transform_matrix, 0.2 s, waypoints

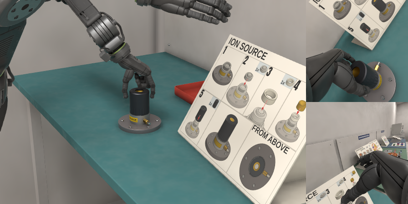R 514 -284 388, 80 16 -58, 36 -90 24, 81, tips 13 -10 103, 18 89 104, 3 90 105, -11 90 102, -24 88 86. L 499 64 93, -1 1 -100, -94 34 1, 41, tips 13 -3 105, 13 -76 105, 5 -36 62, -8 -33 55, -18 -33 49. Base. Camera 46 -1139 575, 35 86 -37, 92 -38 0
right matrix: 0.487 0.360 0.795 0.514 0.400 -0.902 0.164 -0.284 0.776 0.238 -0.584 0.388; gripper: 0.081; thumb: 0.013 -0.010 0.103; index: 0.018 0.089 0.104; middle: 0.003 0.090 0.105; ring: -0.011 0.090 0.102; little: -0.024 0.088 0.086
left matrix: -0.344 -0.939 -0.013 0.499 -0.939 0.344 0.007 0.064 -0.002 0.014 -1.000 0.093; gripper: 0.041; thumb: 0.013 -0.003 0.105; index: 0.013 -0.076 0.105; middle: 0.005 -0.036 0.062; ring: -0.008 -0.033 0.055; little: -0.018 -0.033 0.049
base: 0.000 0.000 0.000

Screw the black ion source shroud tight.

right matrix: 0.486 0.360 0.796 0.514 0.399 -0.902 0.165 -0.285 0.777 0.238 -0.583 0.388
left matrix: 0.246 -0.969 -0.002 0.501 -0.969 -0.246 0.006 0.063 -0.007 0.001 -1.000 0.093; middle: 0.005 -0.036 0.063; ring: -0.009 -0.033 0.055; little: -0.018 -0.033 0.050
